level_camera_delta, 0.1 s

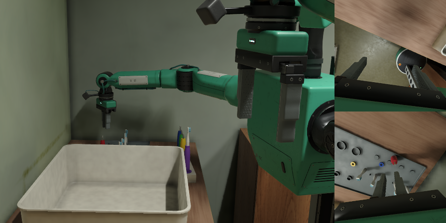R -266 480 1742, 0 100 0, -56 0 83, 20. L 134 132 526, 0 100 0, -23 0 97, 110. Base. Camera 606, 1 23 97, 100 -2 0

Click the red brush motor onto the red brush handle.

R483523509501500501500 L500500500 B500500500
